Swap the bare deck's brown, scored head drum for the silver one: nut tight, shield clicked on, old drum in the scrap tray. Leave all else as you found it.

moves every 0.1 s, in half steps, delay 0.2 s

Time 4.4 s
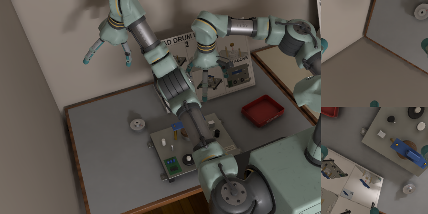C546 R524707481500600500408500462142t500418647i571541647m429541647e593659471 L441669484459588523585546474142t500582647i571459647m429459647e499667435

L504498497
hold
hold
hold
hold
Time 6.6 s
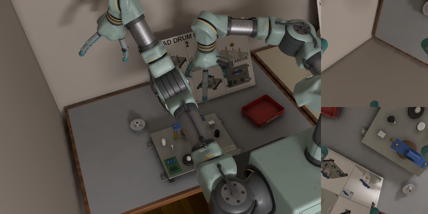C546 R524707481500600500408500462142t500418647i571541647m429541647e593659471 L439661485455584532578554469142t500582647i571459647m429459647e496666434

L491406500510538540500e444492472
L498404499508544545500e437492469
L509408500503548549500e437494466
L520414504497554553500e437494461
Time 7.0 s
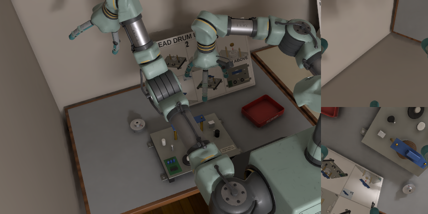C546 R524707481500600500408500462142t500418647i571541647m429541647e593659471 L436648485448573545562568461142t500582647i571459647m429459647e490665431

L533428506490558556500e432498457
L544444510482560559500e433496455
L554468513475562559500e430500449
L562496515469566558500e432500450
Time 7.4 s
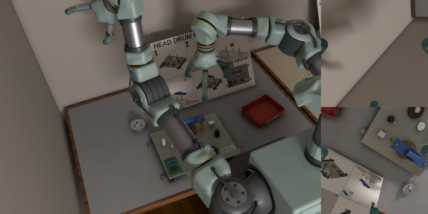C546 R524707481500600500408500462142t500418647i571541647m429541647e593659471 L438635487444559559528580447142t500582647i571459647m429459647e481664425

L567528515459568555500e432504445
L568560514451568553500e435506444
L564590507445568548500e436506443
L560618498437568541500e440508443
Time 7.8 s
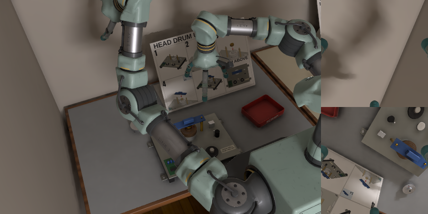C546 R524707481500600500408500462142t500418647i571541647m429541647e593659471 L447634490448553567484572432142t500582647i571459647m429459647e471664418

L553644486432568534500e443508442
L547664471429566526500e445512441
L540678456427562517500e447514438
L533684438427558509500e453516443
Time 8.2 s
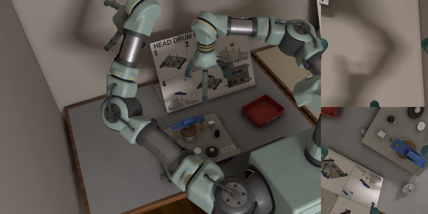C546 R524707481500600500408500462142t500418647i571541647m429541647e593659471 L455652490458564565446540426142t500582647i571459647m429459647e461665409

L528684422427552501500e459514446
L524678409429548493500e462516448
L522668400431544488500e466516450
L520652395438538485500e468520451
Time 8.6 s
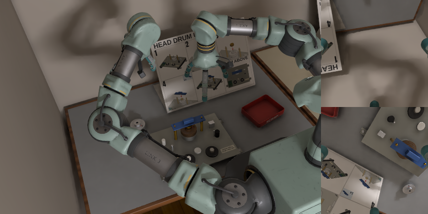C546 R524707481500600500408500462142t500418647i571541647m429541647e593659471 L461681481471583548424510436142t500582647i571459647m429459647e453667399

L520636395442532480500e474514456
L521616398450526480500e476516460
L520598404455522478500e481512467
L518578416463518480500e484514471
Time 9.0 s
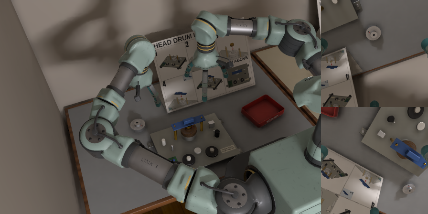C546 R524707481500600500408500462142t500418647i571541647m429541647e593659471 L464705465485596523412498452142t500582647i571459647m429459647e447669391

L517560430470514484500e489510478
L513542446477510488500e492508485
L511526463484506491500
L507512479
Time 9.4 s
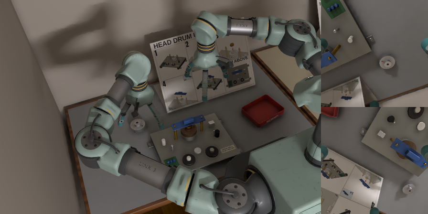C546 R524707481500600500408500462142t500418647i571541647m429541647e593659471 L467717452497600505408499460142t500582647i571459647m429459647e444671385

hold
hold
hold
hold
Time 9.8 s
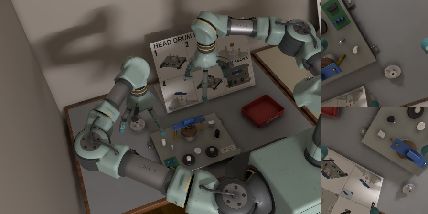C546 R524707481500600500408500462142t500418647i571541647m429541647e593659471 L467720449500600500407500462142t500582647i571459647m429459647e444671383

hold
hold
L502496501
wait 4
R506500501500502500500t500507500i494496500m506496500 L511498501t500492500i493504500m507504500
R511502506500504500500t500512500i490494500m510494500 L517498502t500488500i490506500m511506500
R516506509500508500500t500511500i490495500m510495500 L527498505500502500500t500489500i490506500m510506500
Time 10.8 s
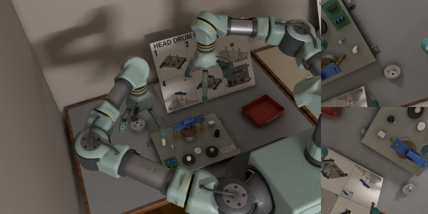C546 R524707481500600500408500462142t500418647i571541647m429541647e593659471 L467720449500600500407500462142t500582647i571459647m429459647e444671383

R520510513500510500500t500509499i491495499m509495499 L533498506t500492500i491505500m509505500
R525512516500512500500t500506500i491495500m509495500 L538498509t500494500i490505500m510506500
R528514520500514500500t500505500i491494500m509494500 L544500510t500495500i490505500m510506500
R532516522500516500500t500505500i490494500m510494500 L550500513t500495500i491506500m509505500
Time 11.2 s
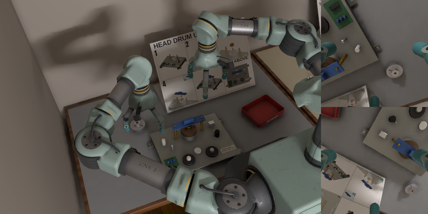C546 R525708482500600500406500465121t500432647i559534647m441534647e594660472 L470720450500600500407500463120t500569647i559466647m441466647e445671385

R532518524500518500500t500507500i490494500m510494500 L554500513500502500500t500493500i491506500m510506500
R536518526500518500500t500508500i490494500m510494500 L559500513t500492500i490506500m510506500
R537520529500520500500t500508500i490494500m510494500 L560500514t500491500i490506500m510506500
R537520529500520500500t500508500i490494500m510494500 L560500514500502500500t500491500i490506500m510506500
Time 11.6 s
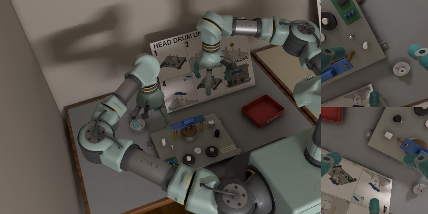C546 R529711485501600499404500472097t500439647i547527647m453527647e598662474 L476721452500600500407500463098t500561647i547473647m453473647e446670389

R539522528500520500500t500508500i489494500m511494500 L560500514t500492500i489506500m510506500
R538522527500520500500t500509500i489494500m511494500 L560500514t500492500i489506500m510506500
R539522528502520501500t500511500i489494500m511494500 L560502514500502500500t500489500i495503500m505503500
R537522529502522501500t500512500i494496500m506496500 L560502514t500488500i496502500m504502500
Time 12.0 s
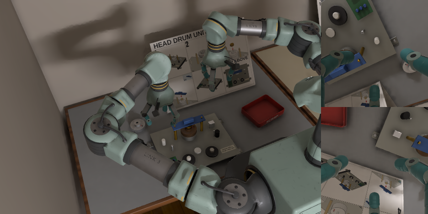C546 R534714490501600499402500482072t500449647i535520647m465520647e603664476 L485721454500600500407500464071t500550647i535480647m465480647e449669394

R538520530500520500500t500512500i495497500m505497500 L559502516t500488500
R537520529500520500500t500512500i496498500m504498500 L558500515501502498500t500492498i487508496m513507496
R538520527500520500500t500504499i494497498m506497498 L556500514t500497500i499501500m501501500
R534520525500518500500t500514495i480488491m520488491 L549500510t500498500
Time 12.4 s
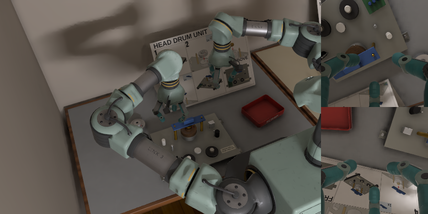C546 R540718494500600500400500493048t500463647i525514647m475514647e608667478 L494722457500600499406500465053t500536647i529483647m471483647e453668400

R533518522500518500500t500503500i498499500m502499500 L544500510502502501500m495497501
R530514521500516500500t500511497i489494495m511494495 L536500508t500499500
R525512518500514500500t500498502i510506504m490506504 L530498507i501499500
R521510516500512500500 L525498504
